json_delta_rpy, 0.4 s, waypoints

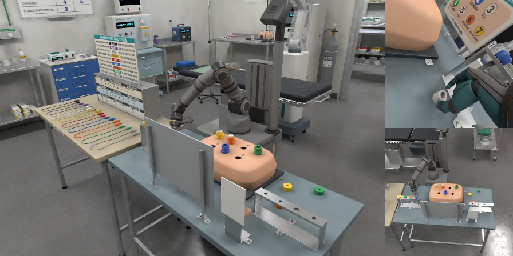R 443 -122 38, 0 0 -100, 86 50 0, 21, tips 13 16 104, 13 62 105, 6 37 62. Base. Camera 1272 984 757, -60 -69 -40, -74 67 -4

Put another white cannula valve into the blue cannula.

{"arm": {"position": {"x": -0.1, "y": 0.0, "z": -10.6}, "rotation": {"roll": 0.0, "pitch": 0.0, "yaw": 0.1}, "grip": 0.15, "thumb": {"thumb_x": 0.1, "thumb_y": 6.2, "thumb_z": 0.0}, "index": {"index_x": 0.1, "index_y": -6.2, "index_z": 0.0}, "middle": {"middle_x": 0.0, "middle_y": 0.0, "middle_z": -0.4}}, "base": {"forward": 0.0, "left": -0.2, "turn_left": 0.0}}
